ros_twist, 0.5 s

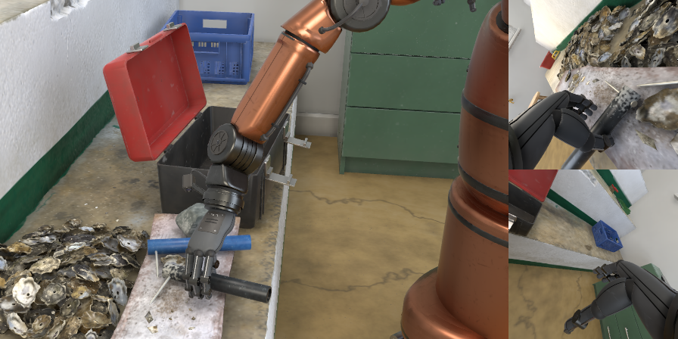R 399 -162 395, 0 0 -100, 100 0 0, 81, tips 13 -10 103, 18 89 104, 3 90 105, -11 90 102. L 206 700 63, -5 -2 -100, 46 -89 0, 50, tips 13 -8 105, 18 -71 105, 3 -71 105, -11 -71 102. Camera -572 1277 667, 70 -60 -39, -64 -76 3

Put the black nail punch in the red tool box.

right_twist: {linear: {x: 0.000, y: 0.000, z: 0.000}, angular: {x: 0.00, y: 0.00, z: 0.00}}
right_gripper: {position: 0.081}
right_thumb: {thumb_x: 0.000, thumb_y: 0.000, thumb_z: 0.000}
right_index: {index_x: 0.000, index_y: 0.000, index_z: 0.000}
right_middle: {middle_x: 0.000, middle_y: 0.000, middle_z: 0.000}
right_ring: {ring_x: 0.000, ring_y: 0.000, ring_z: 0.000}
left_twist: {linear: {x: -0.002, y: 0.000, z: -0.005}, angular: {x: 0.00, y: 0.00, z: 0.00}}
left_gripper: {position: 0.041}
left_thumb: {thumb_x: 0.000, thumb_y: -0.010, thumb_z: 0.000}
left_index: {index_x: 0.000, index_y: 0.010, index_z: 0.000}
left_middle: {middle_x: 0.000, middle_y: 0.010, middle_z: 0.000}
left_ring: {ring_x: 0.000, ring_y: 0.010, ring_z: 0.000}
